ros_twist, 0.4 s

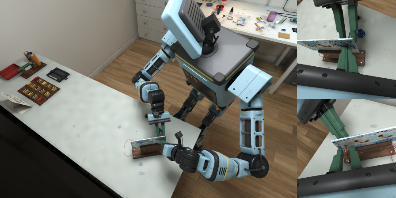R 476 109 934, 32 63 -71, 89 -46 0, 17. L 493 146 934, -1 -79 -62, -77 40 -49, 1. Base. Camera 731 407 1741, -34 -52 -78, -81 59 -4

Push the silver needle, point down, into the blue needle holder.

right_twist: {linear: {x: 0.000, y: 0.000, z: 0.000}, angular: {x: 0.00, y: 0.00, z: 0.00}}
right_gripper: {position: 0.000}
left_twist: {linear: {x: 0.000, y: 0.000, z: 0.000}, angular: {x: 0.00, y: 0.00, z: 0.00}}
left_gripper: {position: 0.018}
cmd_vel: {linear: {x: 0.000, y: 0.000}, angular: {z: 0.000}}
